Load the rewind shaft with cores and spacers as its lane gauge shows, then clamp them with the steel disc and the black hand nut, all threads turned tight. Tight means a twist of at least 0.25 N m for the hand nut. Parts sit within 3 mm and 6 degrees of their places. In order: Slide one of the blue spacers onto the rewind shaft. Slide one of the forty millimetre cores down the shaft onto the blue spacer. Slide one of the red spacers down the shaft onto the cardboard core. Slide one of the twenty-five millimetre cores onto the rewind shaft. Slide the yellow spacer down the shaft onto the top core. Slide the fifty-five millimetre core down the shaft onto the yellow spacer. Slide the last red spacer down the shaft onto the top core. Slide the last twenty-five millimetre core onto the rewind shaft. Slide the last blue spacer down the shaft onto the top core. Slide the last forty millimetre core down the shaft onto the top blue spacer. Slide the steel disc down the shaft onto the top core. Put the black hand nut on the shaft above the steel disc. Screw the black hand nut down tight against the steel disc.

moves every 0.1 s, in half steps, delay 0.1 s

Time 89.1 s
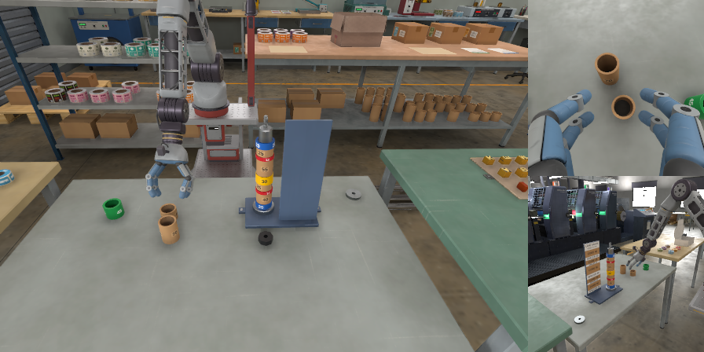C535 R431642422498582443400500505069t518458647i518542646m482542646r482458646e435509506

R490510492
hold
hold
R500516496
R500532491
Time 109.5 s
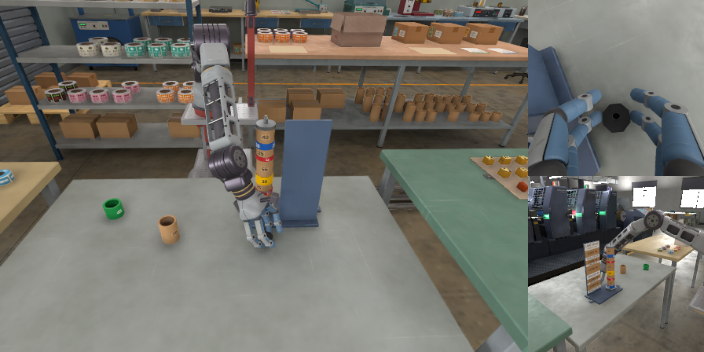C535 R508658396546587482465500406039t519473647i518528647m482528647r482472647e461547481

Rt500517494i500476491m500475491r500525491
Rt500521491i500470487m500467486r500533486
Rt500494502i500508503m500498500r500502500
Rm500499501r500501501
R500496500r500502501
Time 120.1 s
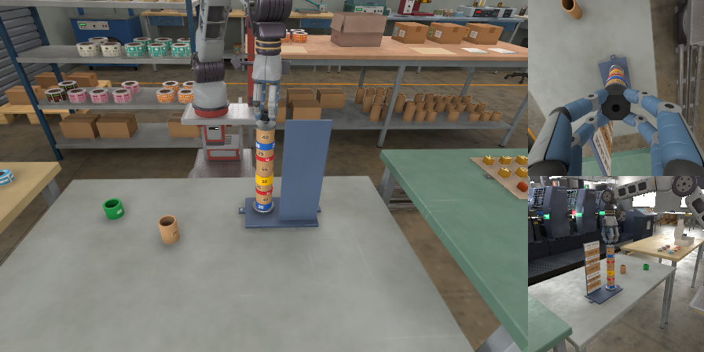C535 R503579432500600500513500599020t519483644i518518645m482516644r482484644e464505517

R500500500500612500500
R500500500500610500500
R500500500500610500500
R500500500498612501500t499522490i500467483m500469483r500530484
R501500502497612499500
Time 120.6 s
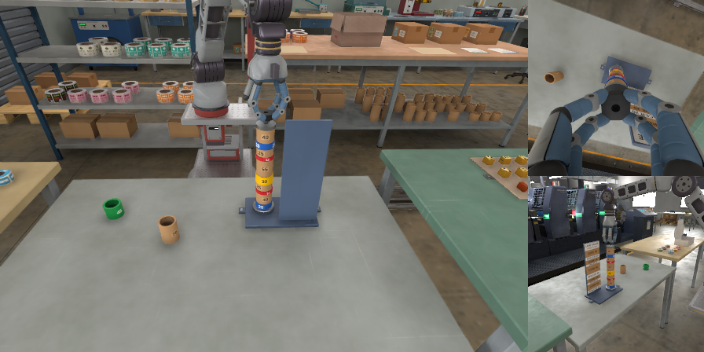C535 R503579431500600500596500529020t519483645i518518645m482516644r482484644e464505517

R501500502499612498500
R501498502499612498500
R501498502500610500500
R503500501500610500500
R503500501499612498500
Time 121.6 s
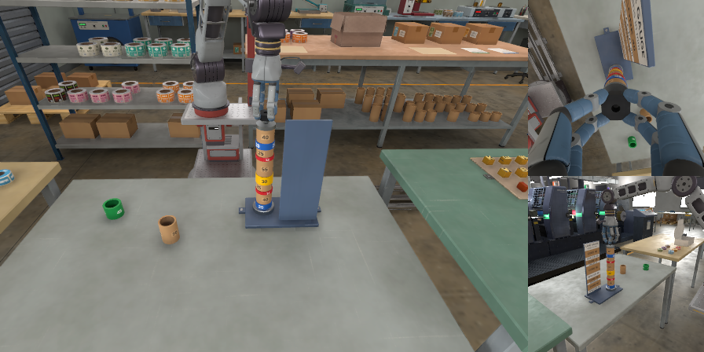C535 R502579432500600500477500403020t519483645i518518645m482516645r482484644e464505517

R504500498499612498500
R504500498499612498500
R504500498498610501500t499516494i501475489m501476489r501523490
R504500498498610501500t500505498i500491497m500491497r500508497
R503500497499612498500t500499500i500499500m500499500r500500501
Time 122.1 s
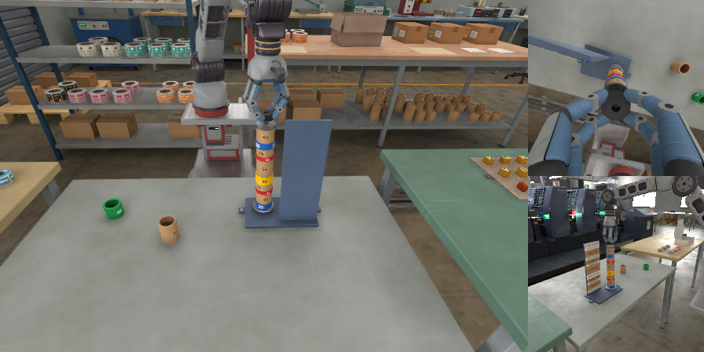C535 R502579432500600500404500471020t519482645i518518645m482516645r482484644e464505517

R503500497499612498500i500500499m500500499r500499500
R501500497498612501500t500499500i500500499
R501500497498612501500m500500499r500499500
R501500497500604500500t500497500i500501500m500501500r500497500
R500500500500564500500t500492501i500507501m500508501r500491501
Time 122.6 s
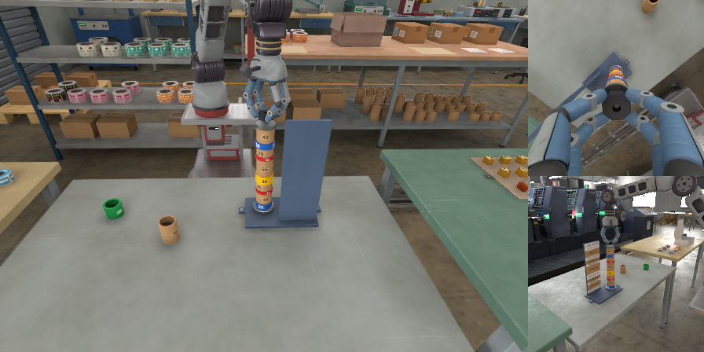C535 R503579432500600500427500568025t519480645i518521645m482520645r482482645e464505517

R500500500500522500500t499489501i500512501m500513501r500485501
Ri500512501m500513501
R500502500500500500500i500506501m500506501r500494501
R500500500500492500500t500498501i500501501
R500500500500454500500i500499500
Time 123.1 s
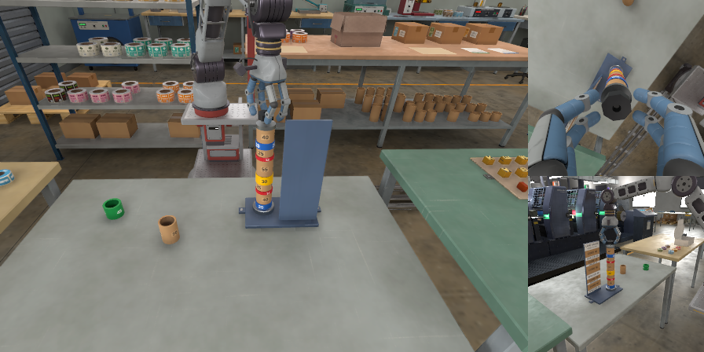C535 R503579432500600500441500580048t518469646i518533647m482533647r482468646e464505517

R500500500500412500500
R500500500500392500500
R500500500500390500500
R500500500500390500500
R500500500500388500500
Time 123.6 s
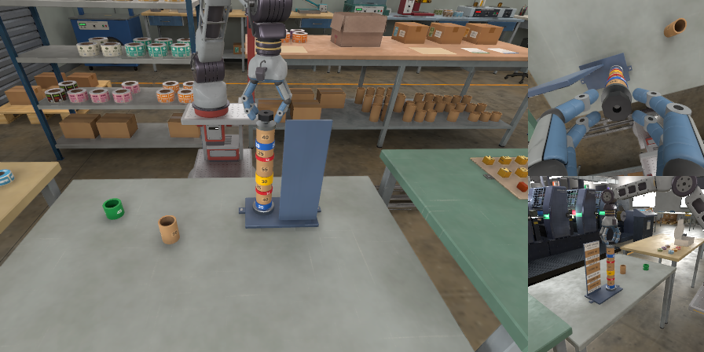C535 R503579431500600500400500508048t519468647i518532646m482532647r482468647e464505517

R500500500501388502500
R500500500501390502500
R500500500500390500500
R500500500500388500500
R500500500500388500500
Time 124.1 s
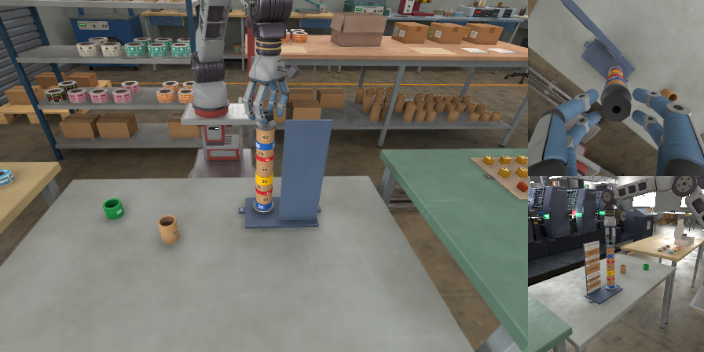C535 R503579432500600500443500418048t519468647i518532646m482532647r482468647e464505517

R500500500501390502500
R500498500501390502500
R500500500502388499500
R500500500502388499500
R500500500501390502500
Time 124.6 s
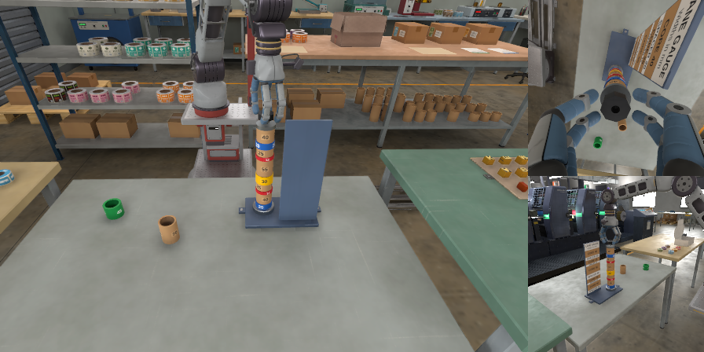C535 R503579432500600500543500410048t519468647i518532646m482532647r482468647e464505517

R500500500501390502500
R500500500500388500500
R500500500500388500500
R500500500500390500500
R500500500501390502500
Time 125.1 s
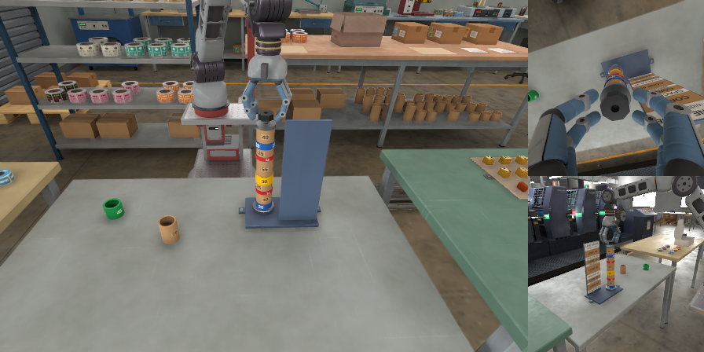C535 R503579432500600500598500482048t519468647i518532646m482532647r482468647e464505517

R500500500501390502500
R500500500500388500500
R500500500500388500500t500502500i500499500m500498500r500502500
R500500500501390502500t500506500i500495500m500494500r500505500
R500500500501390502500t500509500i500492500m500491500r500508500
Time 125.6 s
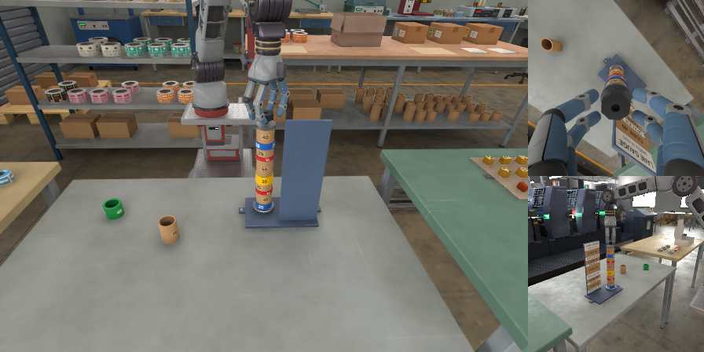C535 R503579432500600500557500582046t519469647i518531646m482531647r482469647e464505517

R500500500500388500500t500510500i500489500m500489500r500510500
R500500500500396500500t500506500i500495500m500495500r500505500
R500500500500436500500t500504500i500495500m500495500r500505500
R500500500500478500500t500505498i500494498m500493498r500506498
Rt500513495i500482494m500482493r500517494
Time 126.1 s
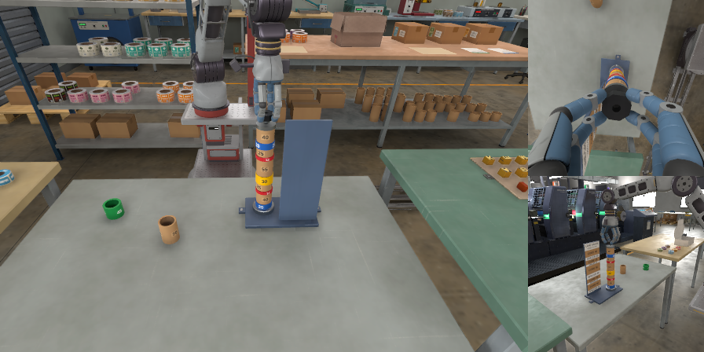C535 R503579431500600500481500598027t519480647i518522647m482521647r482478647e464505517

Rt500517493i500477491m500476490r500522491
R500498500500500500500m500478491r500520492
Rt499512495i500482493m500482493r500516494
R500498500500508500500
R500498500500546500500t499513495i500482493
R502498499500588500500t499509496i500487495m500487495r500511496
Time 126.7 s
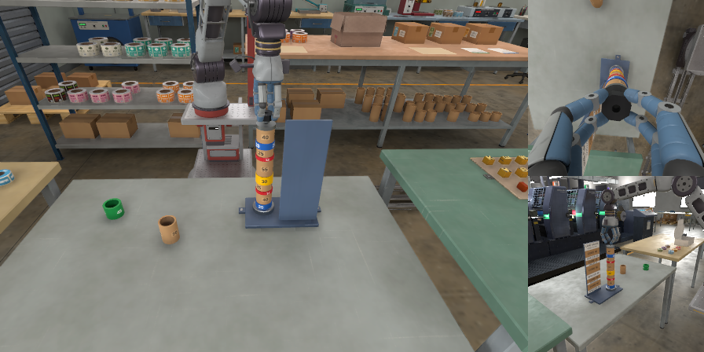C535 R503579432500600500482500598021t519482646i518519646m482518646r482482645e464505517

R502498499500608500500t499509497i500488496
R500498500499610498500i500487495
R500498500499610498500t499512496i500484494m500484494r500514495
R500498500500612500500t499514495i500482493m500482493r500516494
R502498499500612500500t500512495i500485494m500485494r500514494
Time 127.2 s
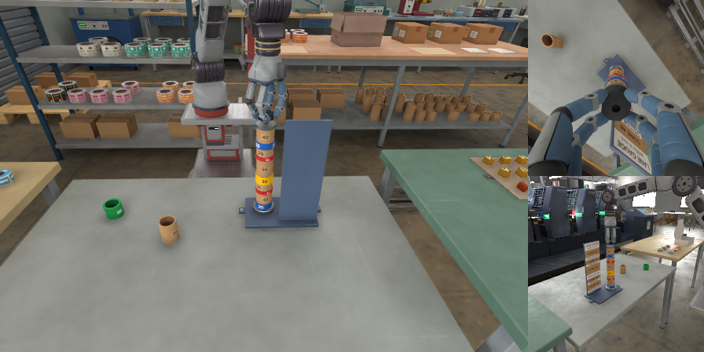C535 R503579431500600500569500573022t519481646i518519646m482518646r482482645e464505517

R502498499500610500500t500513495i500483493m500483493r500516494
R502498499499610498500
R500498500497612499500t499513495
R500498500500612500500i500484494
R502498499499612498500
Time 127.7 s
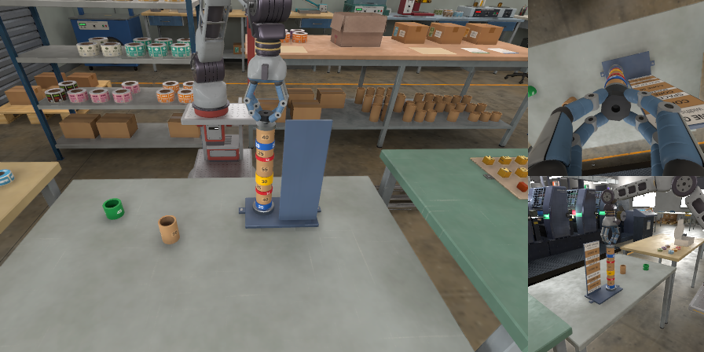C535 R502579431500600500597500477021t519482646i518519645m482517646r482482645e464505517

R503498501499612498500
R503498501499610498500t499512495m500485494
R502498499500610500500
R502498499498612501500
R502498499497612499500
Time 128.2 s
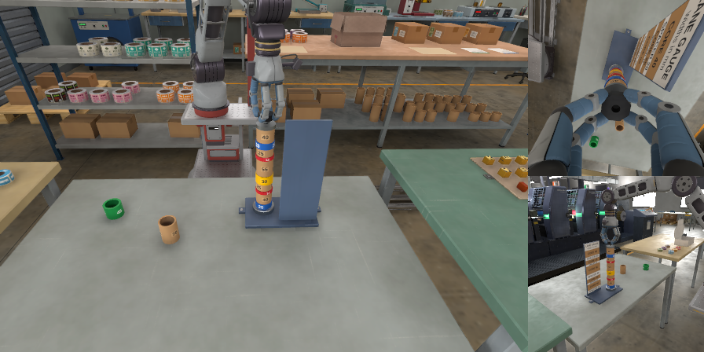C535 R502580432500600500539500408021t519482646i518518645m482518646r482482646e464505517

R502498499499612498500t499513495m500483494
R502498499499612498500
R502498499498610501500
R502498499498610501500
R502498499499612498500t500510496i500488495m500487495r500512495
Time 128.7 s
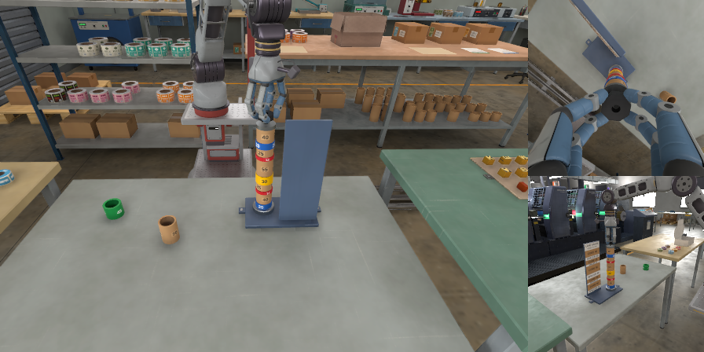C535 R502580432500600500432500427021t519482646i518518646m482518646r482482645e464505517

R502498499499612498500t500503499i500496499m500495499r500504499
R502498499498612501500t500499500i500499500m500500499r500499500
R502498499498610501500i500500499m500501500
R502500499499610498500t500499500i500500499r500499500
R500500500499612498500t500499500i500501500m500499500r500499500
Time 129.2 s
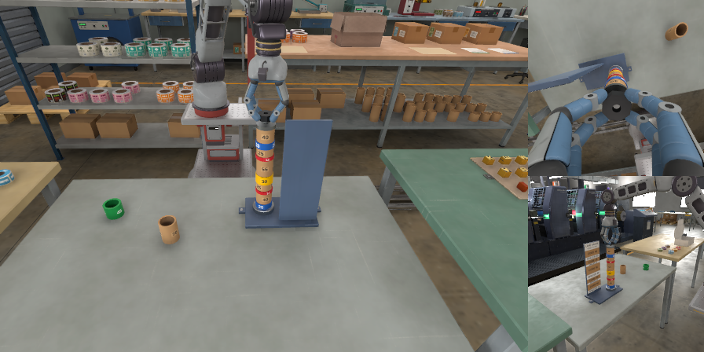C535 R503579432500600500403500523024t519480646i518520646m482521646r482481646e464505517

R500500500500604500500t500497500i500502500m500501499r500497500
R500500500500564500500t500493500i500507500m500507499r500492500
R500500500500524500500t500490500i500512500m500512499r500486500
R500500500t500492500i500514500m500510500r500490500
Ri500506501m500505501r500495501
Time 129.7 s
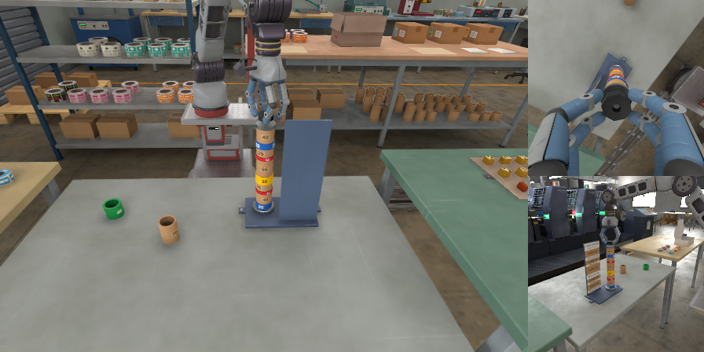C535 R503579432500600500441500581038t519473646i518527646m482527646r482473646e464505517

R500500500500492500500i500501501
R500500500500452500500t499499500
R500500500500412500500i500498500
R500500500501394502500
R500500500501390502500
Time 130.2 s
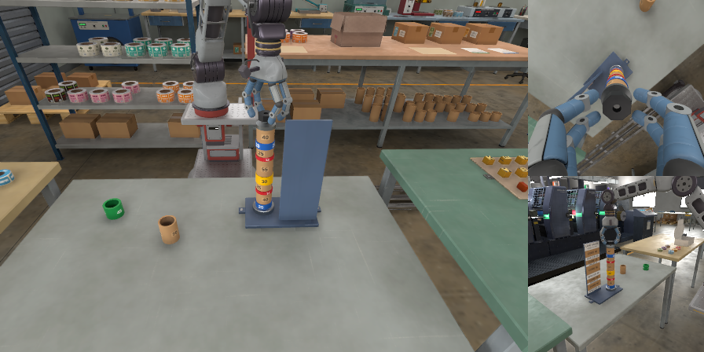C535 R503579431500600500423500564049t518469646i518533647m482532647r482468647e464505517

R500500500500388500500
R500500500500388500500
R500500500500388500500
R500500500500390500500
R500500500501390502500
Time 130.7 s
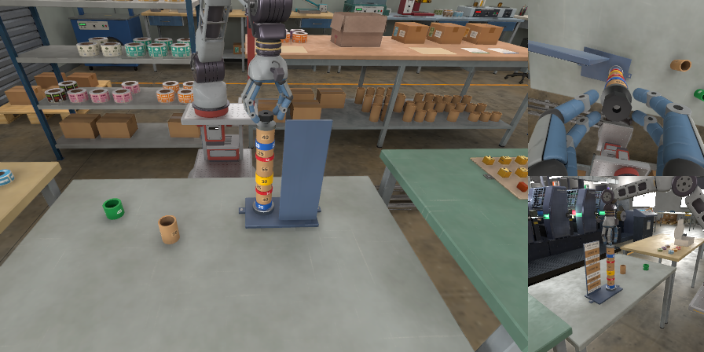C535 R503579431500600500410500456048t518468646i518532647m482532647r482468647e464505517

R500500500501388502500
R500500500500388500500
R498500501500390500500
R500500500501390502500
R500500500501388502500
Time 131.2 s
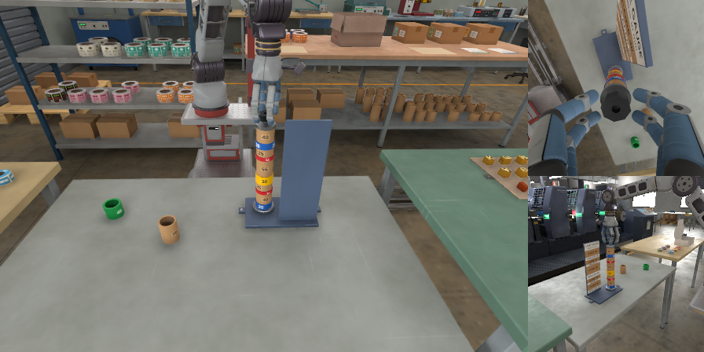C535 R503579432500600500482500402048t518468646i518532647m482532647r482468647e464505517

R500500500502388499500
R500500500502390499500
R500500500501390502500
R500500500501388502500
R500500500500388500500
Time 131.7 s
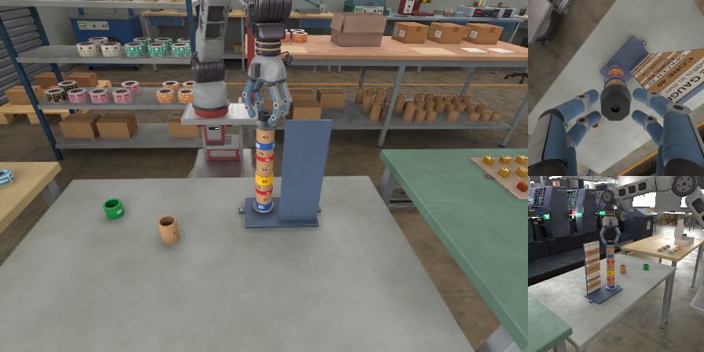C535 R503579432500600500582500443048t518468646i518532647m482532647r482468647e464505517

R500500500500390500500
R500500500500390500500
R502500499501388502500
R500500500501388502500
R500500500500390500500t500501501i500498500m500498500r500502500
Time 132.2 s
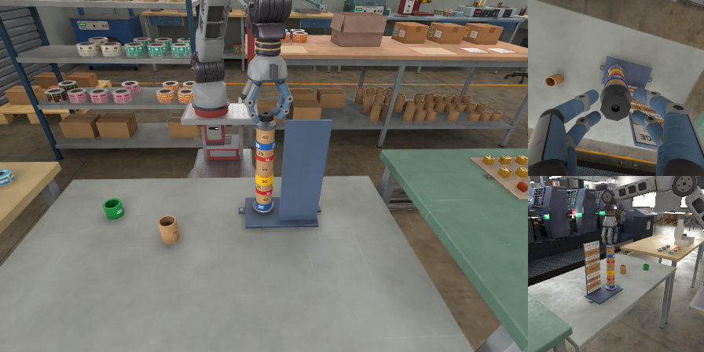C535 R503580432500600500594500533048t518468646i518532647m482532647r482468647e464505517

R500500500500390500500t500505501i500495500m500495500r500506500
R500500500501388502500t500508500i500492500m500491500r500509500
R500500500501388502500t500510500i500489500m500489500r500511500
R500500500500398500500t500506500i500495500m500495500r500506500
R500500500500436500500t500505500i500495500m500495500r500505500
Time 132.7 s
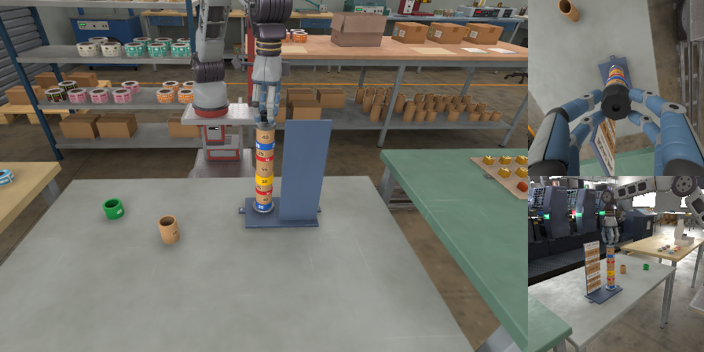C535 R503579431500600500507500600033t518476647i518525647m482524647r482476647e465505517

Rt500505498i500493498m500493498r500507498
Rt500513494i500480492m500480492r500519492
R500500500500500500500t500515494i500478491m500478491r500521491
Rr500520491
Rt500512496i500481493m500482493r500518493
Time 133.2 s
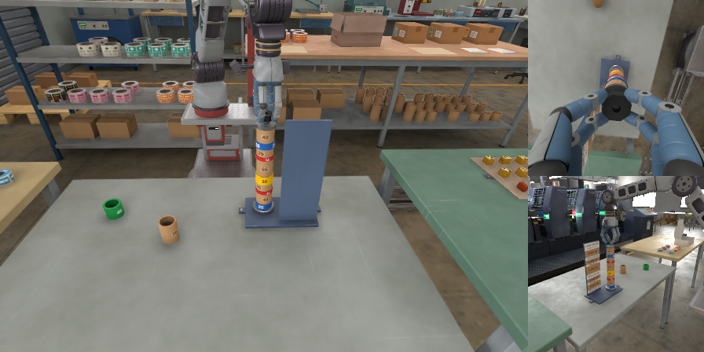C535 R503580431500600500479500598022t518481646i518519646m482519646r482483646e464505517

Rt500511496i500483494m500484494r500516494
Rt500510496i500484494
Rm500485494r500515494
R500496500t499509497i500485495m500486495r500514495
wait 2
R502496499500546500500i500485494m500485494r500515494
R502496499500592500500t500511496i500483494m500483494r500516494
R500496500499610498500t500509497i500486495m500486495r500513495
R500498500499612498500t499510496i500484494m500485494r500515494
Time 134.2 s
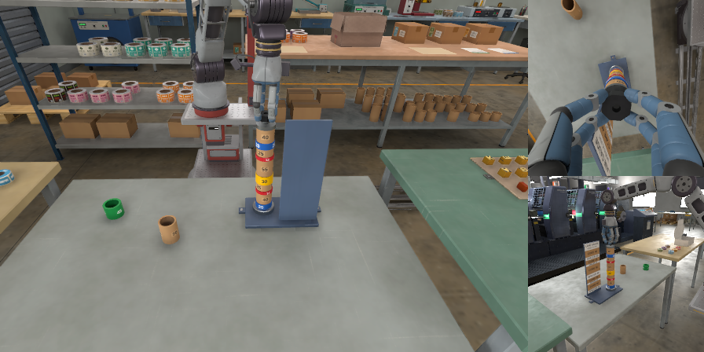C535 R503580431500600500523500597022t519482646i518519646m482518646r482483646e464505517

R500498500500612500500t499511495i500483493m500484493r500516493
R502496499500612500500t499509497i501486495m501486495r501514495
R502496499499610498500t500511496i501484494m501484494r501516494
R502496499499610498500t500513495i501481493m501482493r501518492
R502496499500612500500i501482493
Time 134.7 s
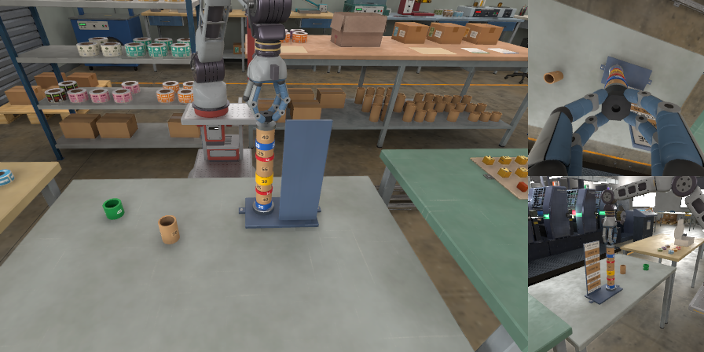C535 R503580431500600500592500539022t519481646i518519646m482518646r482482646e464505517

R502496499500612500500t499512495i501483493m501484493r501518492
R502496499497612499500i501484494m501485494r501517493
R502496499497612499500
R502496499499610498500
R502496499499610498500
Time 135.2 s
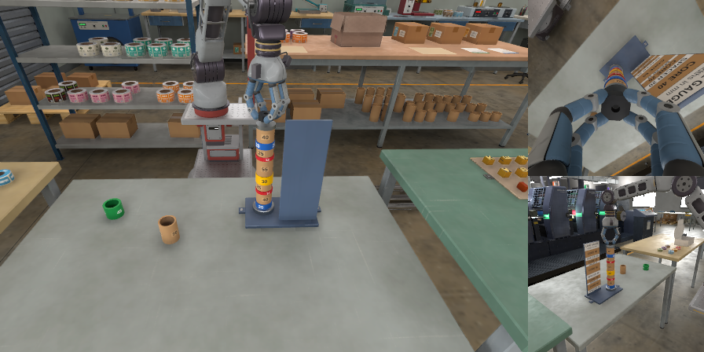C535 R502580431500600500573500431021t519481646i518518646m482517646r482482646e464505517

R502496499500612500500
R502496499500612500500
R502496499497612499500i501484493m501484493r501518492
R502496499497612499500
R502496499497610499500
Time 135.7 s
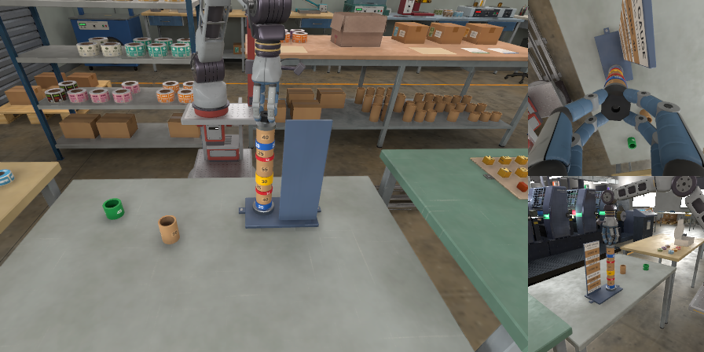C535 R502580432500600500477500403021t519481646i518518646m482517646r482482646e464505517

R504496498500610500500
R504496498500612500500t499513495i501483493m501483493r501519492
R502496499497612499500t500510497i501487495m501487495r501514495
R502496499497612499500t500503499i500495499m500495499r500505499
R502496499500610500500t500499500i500501500m500500501r500499500
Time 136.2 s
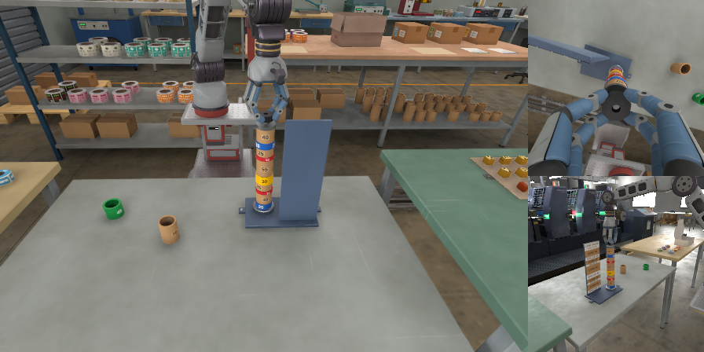C535 R502580432500600500408500461021t518482646i518518646m482518646r482483646e464505517

R501498497500610500500m500500499
R501498497498612501500t500499499m500500499
R500500500498612501500t500499500i500500499m500499499r500499500
R500500500499604498500t500497500i500502500m500501499r500497500
R500500500499564498500t500493501i500507500m500506500r500491500
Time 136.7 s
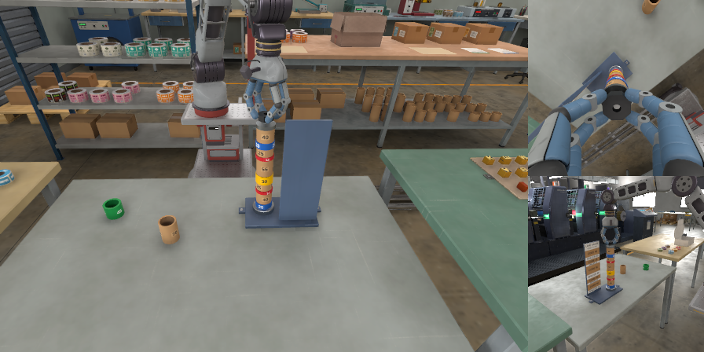C535 R503580431500600500426500568025t519480646i518521646m482521646r482480646e464505517

R500500500500524500500t500490501i500512500m500511500r500486500
Ri500512500m500510500
Rt500495500i500506500m500506500r500494500
Rm500502500r500499500
Ri500499500
R500502500t500499500
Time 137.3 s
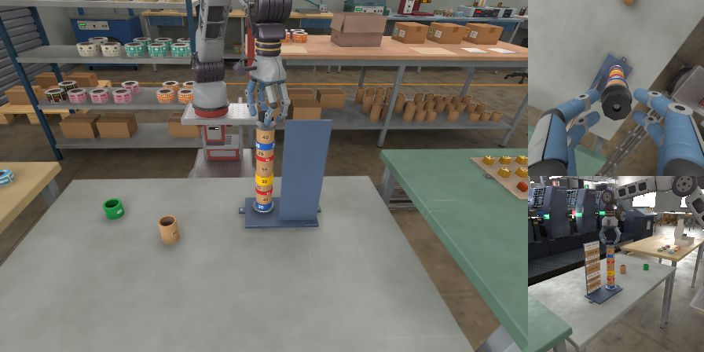C535 R503580431500600500441500581048t519469646i518533646m482532646r482467646e464505517

hold
hold
hold
R500500500500454500500
R500500500500406500500
R500500500501390502500
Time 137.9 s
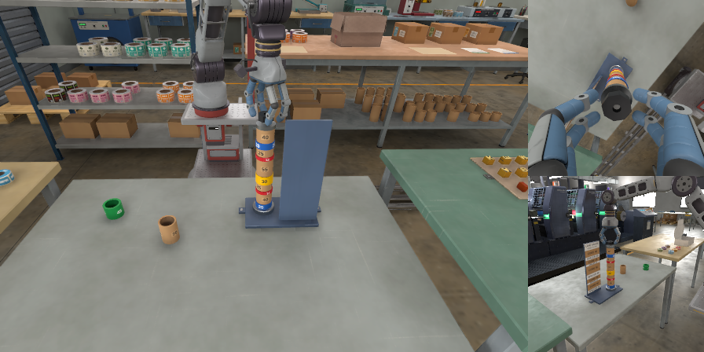C535 R503580431500600500431500572048t519468646i518532646m482532646r482467646e464505517

R500500500501390502500
R500500500500388500500
R500500500500388500500
R500500500500390500500
R500500500501390502500
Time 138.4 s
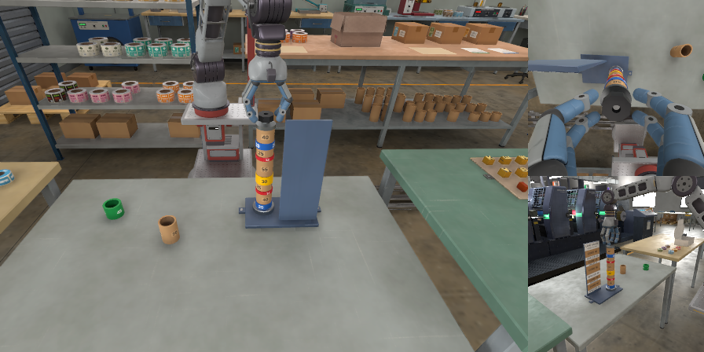C535 R503580431500600500403500476048t519468646i518532646m482532646r482467646e464505517

R500500500501388502500
R500500500502388499500
R500500500502390499500
R500500500500390500500
R500500500500388500500
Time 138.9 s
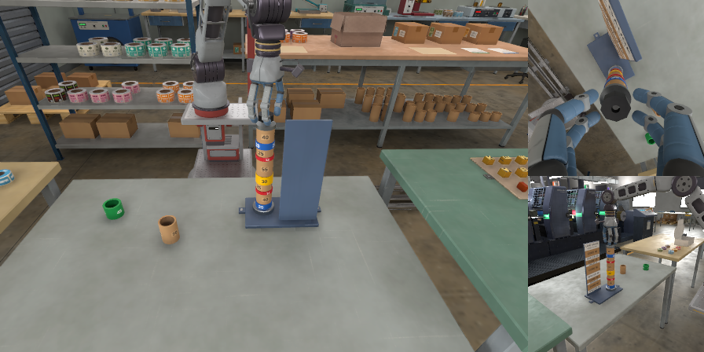C535 R503580431500600500472500404048t519468646i518532646m482532646r482467646e464505517

R500500500501388502500
R500500500501390502500
R500500500500390500500
R500500500500390500500
R500500500500388500500
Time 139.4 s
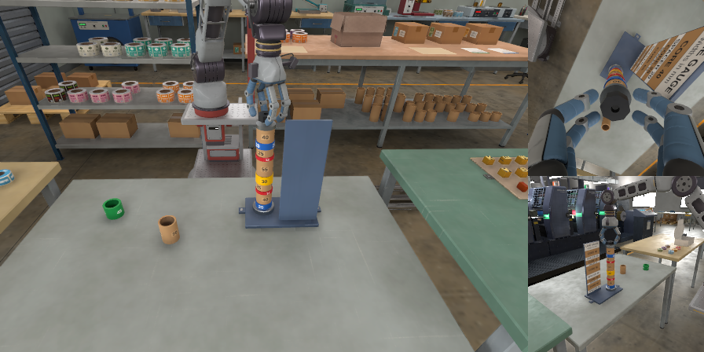C535 R503580431500600500561500421048t519468646i518532646m482532646r482467646e464505517

R500500500501388502500
R500500500501390502500
R500500500500390500500
R500500500500388500500
R500500500501388502500
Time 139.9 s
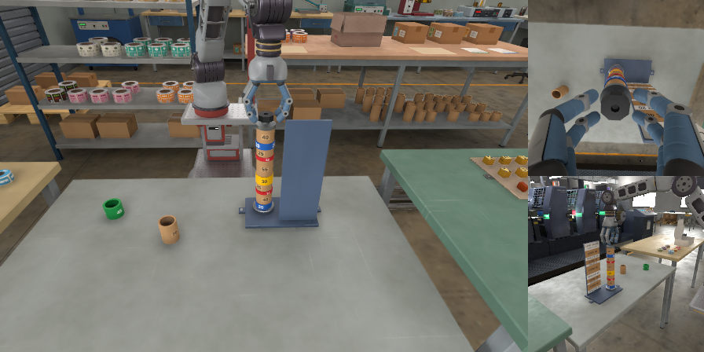C535 R503580431500600500597500523048t519468646i518532646m482532646r482467646e464505517

R500500500501390502500t500501500m500499500r500501500
R500500500500390500500t500505500i500496500m500495500r500505500
R500500500500390500500t500508500i500492500m500492500r500508500
R500500500501388502500t500510500i500489500m500490500r500510500
R500500500501396502500t500501500i500496500m500496500r500504500
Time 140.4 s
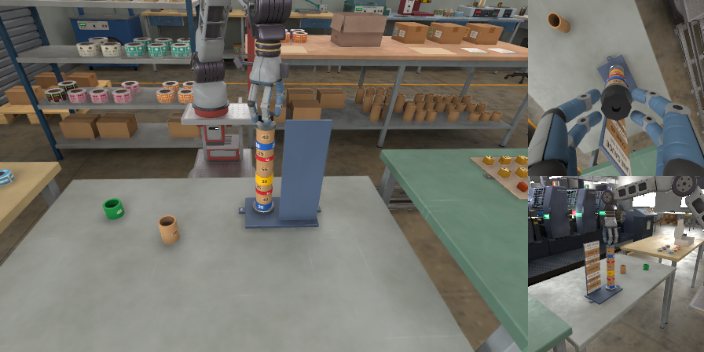C535 R503580431500600500529500596040t519473646i518529646m482528646r482472646e464505517

R500500500500436500500t500508498i500489497m500488497r500512497
R500500500500478500500t500501500i500500501m500499500r500500501
Rt500504501m500502501r500502501
Rt500505499i500492498m500492498r500508498
Rt500516493i500475489m500475489r500525489
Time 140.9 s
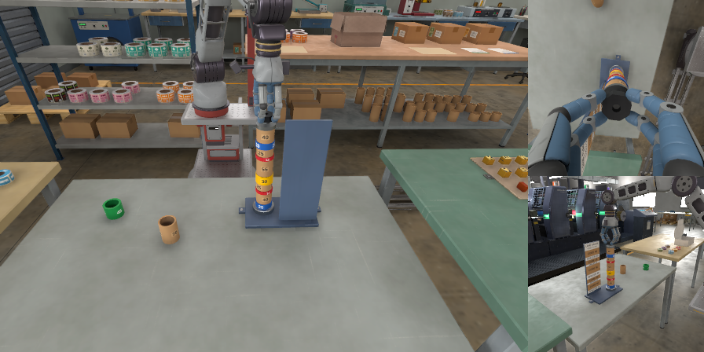C535 R503580431500600500479500598028t519479646i518523647m482522646r482479646e464505517

Rt500519491i500471487m500470486r500527487
R500498500500508500500t500515493i500476490m500476489r500522490
R500498500500546500500t499514494m500477490
R500498500499588498500r500522490
R500498500499606498500m500477490r500523490
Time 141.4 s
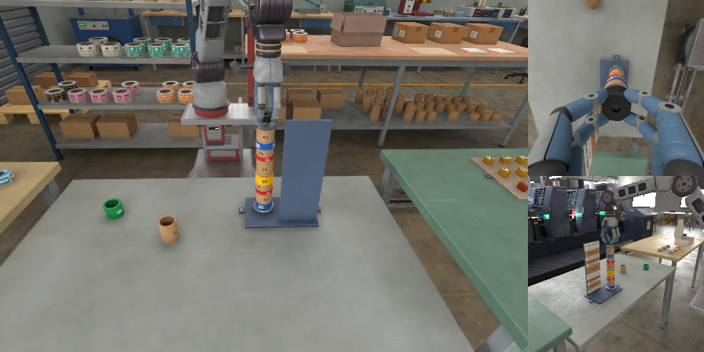C535 R503580432500600500494500600020t519483645i518519645m482517645r482483645e464505517

R500498500500610500500t499515494i500476490m500476490
R500498500500612500500t499516493i500475489m500474488r500525488
R500498500500612500500t499519491i500472487m500471486r500528486
R500498500499612498500i500471486m500471485r500529485
R500498500499610498500i500472487m500472486r500528486
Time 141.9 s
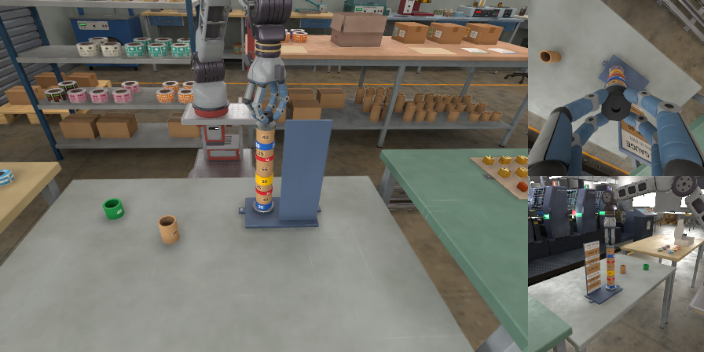C535 R503580431500600500582500557020t519482645i518518645m482517645r482483645e464505517

R500498500500610500500i500473487
R502498499500612500500
R502498499500612500500
R502498499499612498500
R500498500497612499500t499518492i500474488m500473487r500527487
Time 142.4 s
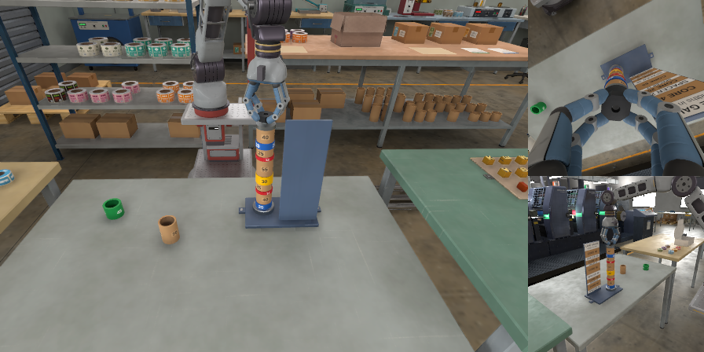C535 R502580431500600500594500467020t519483645i518518645m482517645r482483645e464505516

R502498499498610501500
R502498499500610500500
R502498499499612498500
R502498499497612499500
R502498499498610501500
